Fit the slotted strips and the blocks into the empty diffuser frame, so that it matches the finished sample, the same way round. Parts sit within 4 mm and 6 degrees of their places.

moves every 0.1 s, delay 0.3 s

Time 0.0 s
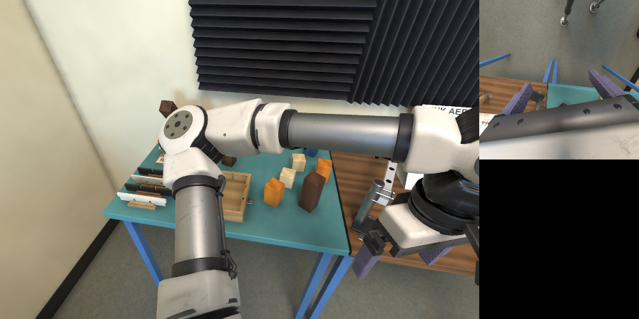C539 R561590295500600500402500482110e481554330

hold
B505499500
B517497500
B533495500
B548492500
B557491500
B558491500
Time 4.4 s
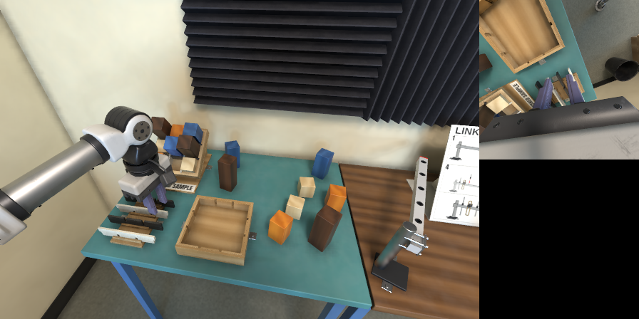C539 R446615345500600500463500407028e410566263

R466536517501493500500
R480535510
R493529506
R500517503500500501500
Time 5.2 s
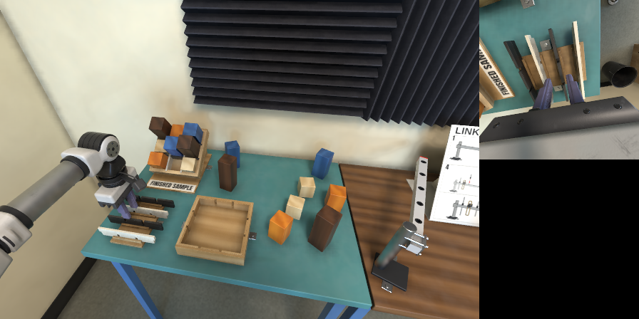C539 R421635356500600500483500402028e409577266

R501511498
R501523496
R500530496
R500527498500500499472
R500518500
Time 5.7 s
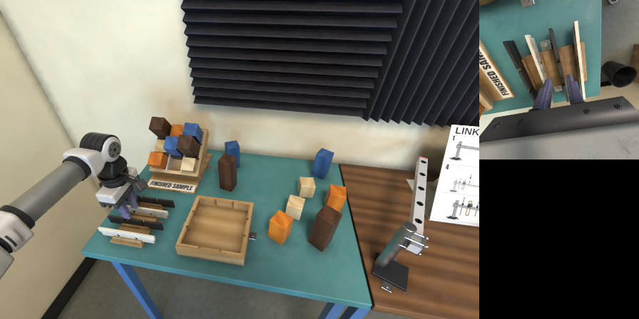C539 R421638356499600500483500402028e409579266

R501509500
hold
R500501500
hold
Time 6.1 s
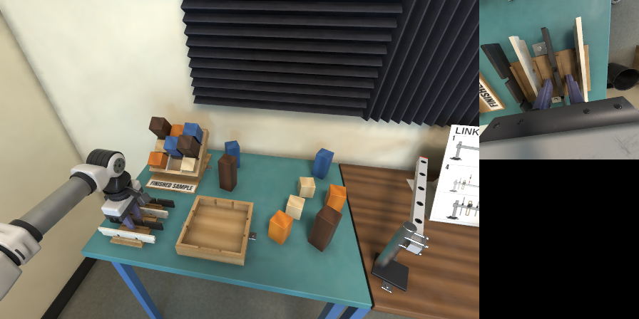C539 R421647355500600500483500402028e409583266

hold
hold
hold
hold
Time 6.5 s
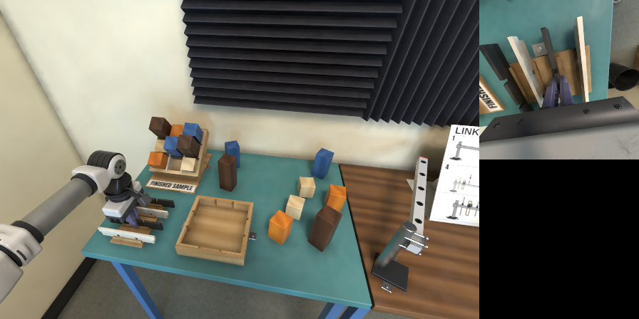C539 R421647355500600500483500402005e409583266

R501490500
R504480499
R515470497501500501500
R528469495
R541473494500500501500e501488503
R549481492499500501500
R553488491
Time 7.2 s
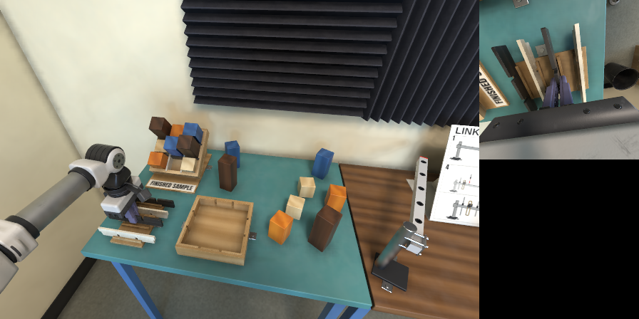C539 R423641355500600500483500401005e409579265

R554493491500500501500
R555496491
R555498491500500501500
R554498490
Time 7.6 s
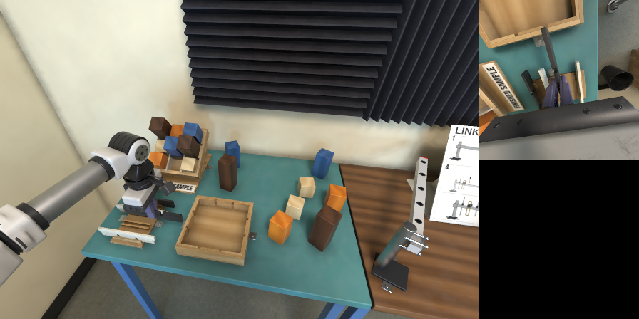C539 R441632352498600500483500401005e410575267

R554499491500500501500
R553502491
R548505492e512503528
R532511494
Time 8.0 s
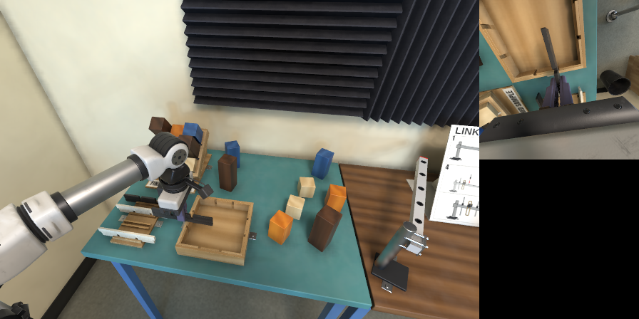C539 R463631348496600501483500401005e412572274

R516515497
R505512499
hold
hold
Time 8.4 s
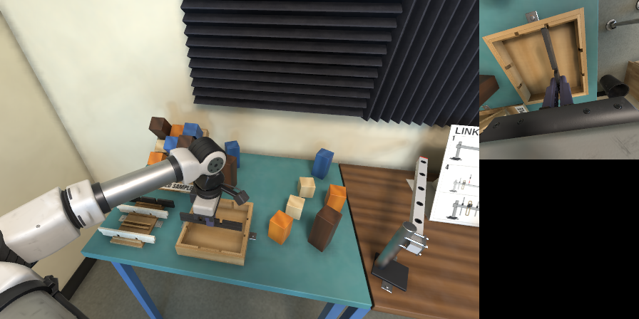C539 R482634345495600501483500401005e416574285

hold
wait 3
R500503501500500501500
R499505502
R500507501
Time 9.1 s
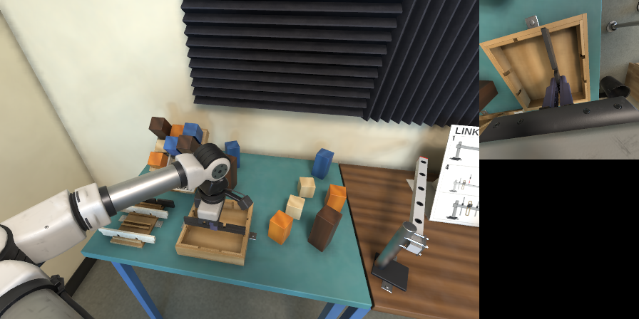C539 R482636345495600501483500401005e416574285

R500506500
R502505500
R502503500
R502504500499500498500
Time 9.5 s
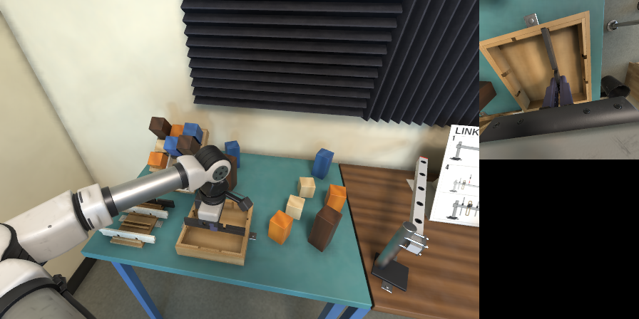C539 R482638345494600501483500401005e417575286

R500505500499500497500
R500507500499500496500
R500507500500500497500
R500505500500500498500
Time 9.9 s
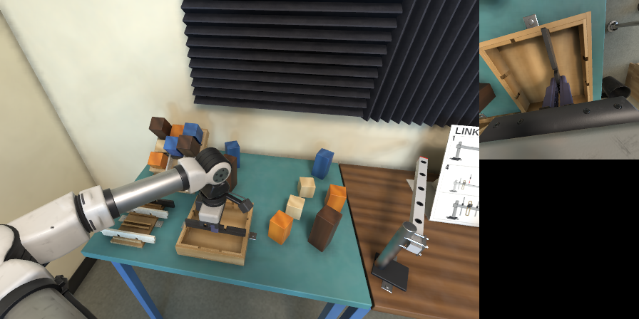C539 R483640346497600500483500401005e417576286

R500502500
hold
hold
R500505500
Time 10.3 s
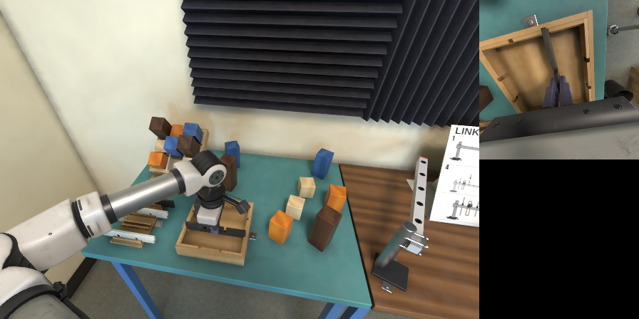C539 R483642346499600500483500401005e416578285

R499510500
R499513500
R500511500
R500508500
R500505500
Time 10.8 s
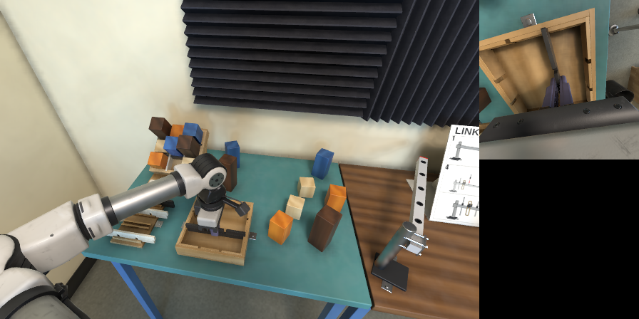C539 R482645346500600500483500401005e416580285

R500503500
hold
hold
R500501500500500500515
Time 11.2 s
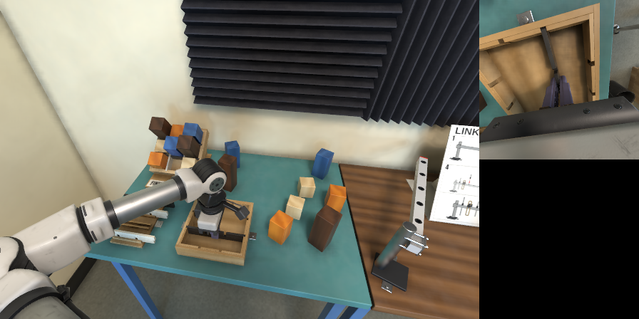C539 R482647346500600500483500401005e416581285

hold
hold
hold
hold
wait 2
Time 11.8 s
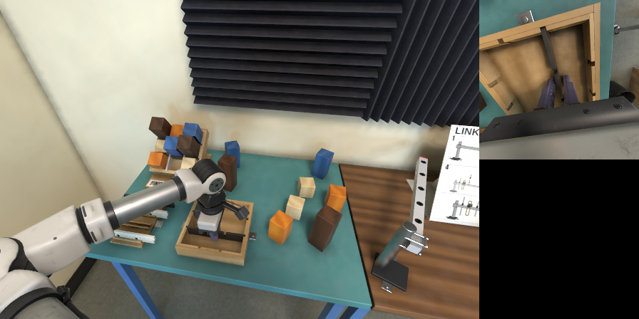C539 R482648346500600500483500401020e416581285

hold
R500489500
R497479501500500500508
R485473508
R471476516
R459482523
R453487526
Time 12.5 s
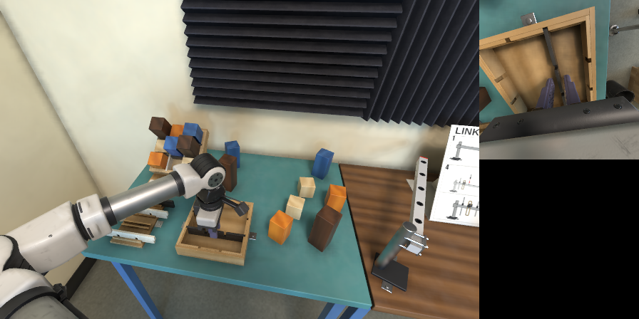C539 R482642346500600500483500402020e416579284

R450491528
R450492528e499502498
R449493528e500501500
R449494528e501500502
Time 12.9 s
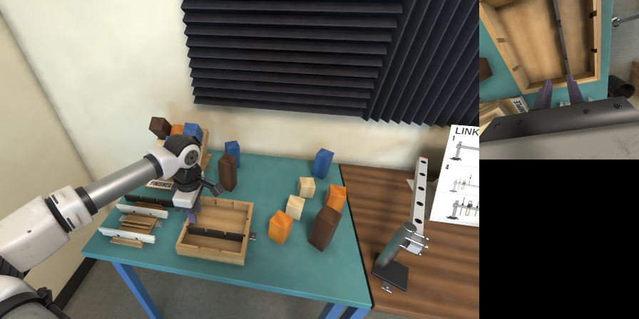C539 R463635356500600500483500401028e414575280

R449495528
R450496528
R451498528
R455501525501500501500
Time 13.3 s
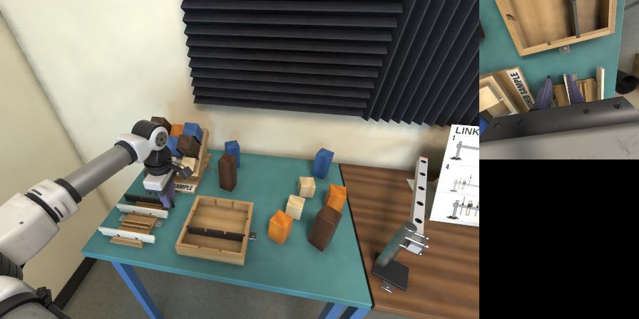C539 R445632366501600500483500401028e414575280

R469508518
R484515509
R496513504
hold
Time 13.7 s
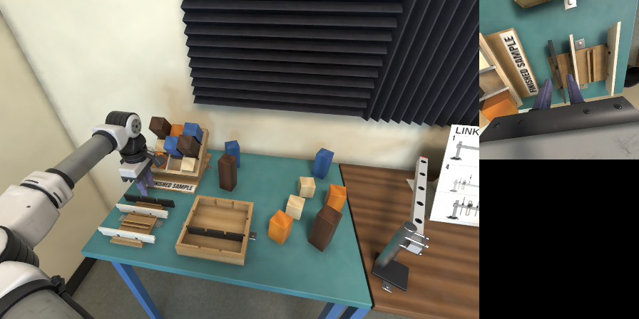C539 R425632376501600500483500401028e417575286

hold
hold
hold
R500506500
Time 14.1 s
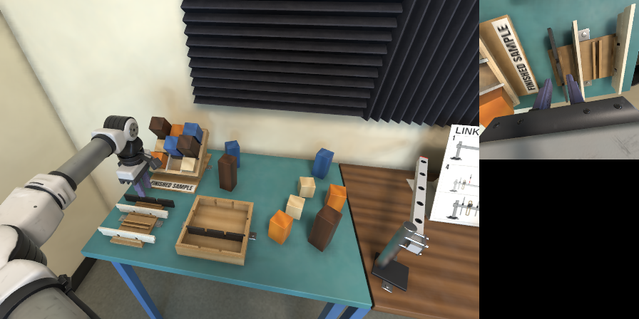C539 R424636377500600500483500401028e417577287

R500513499
R501521499
R501524499
R500522499
R500517499500500500472
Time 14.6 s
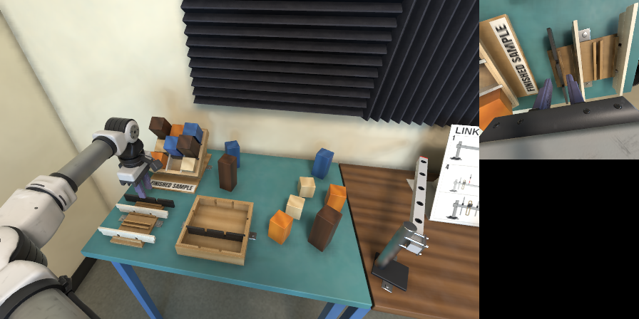C539 R424639377500600500483500401028e417579287

R500510500
R500506500
hold
hold
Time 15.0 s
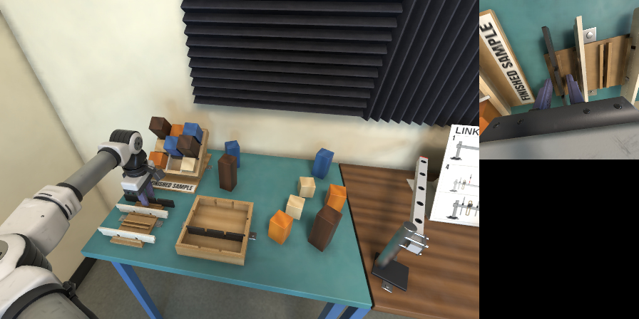C539 R424647377500600500483500401028e417583287

hold
hold
hold
R501491500
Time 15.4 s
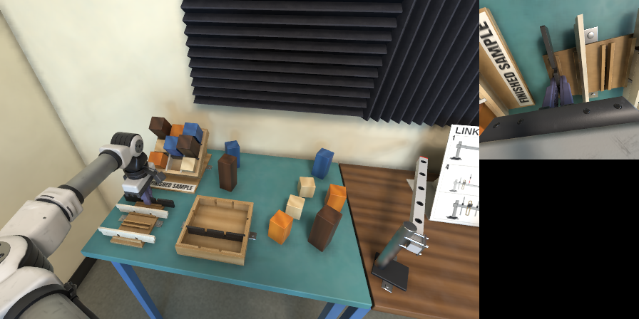C539 R424648377500600500483500401005e417583287

R504480500
R514470496
R527468492500500501500
R540473488
R548480486500500501500
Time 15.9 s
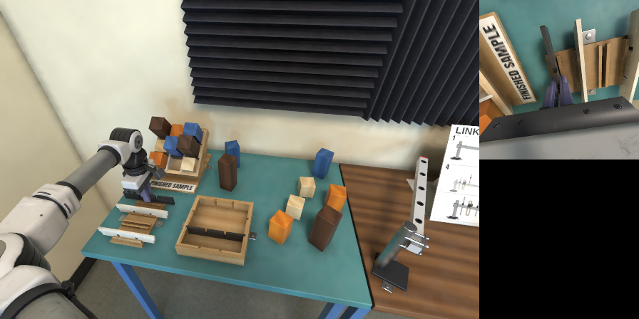C539 R427641376500600500483500401005e417580286

R551488485499500501500
R553492484499500501500e503497506
R553495484500500501500e504499508
R554497484500500501500e505496509
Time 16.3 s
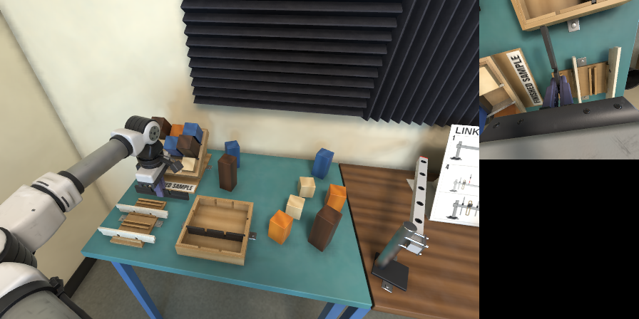C539 R441633372498600501483501401005e416575285

R553499485e508497514
R553500485500500501500
R551501485
R547504486
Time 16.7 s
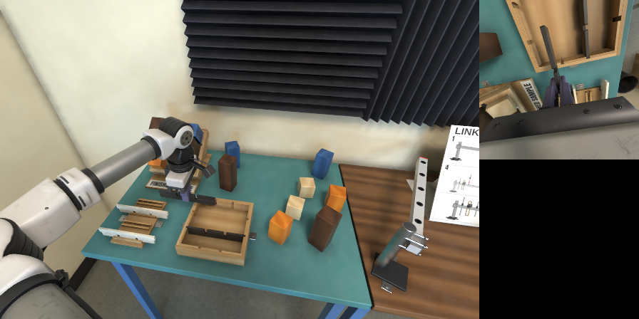C539 R463631366496600501483500401005e418573287

R532510490499500500500
R516516495
R504512499
R501505500
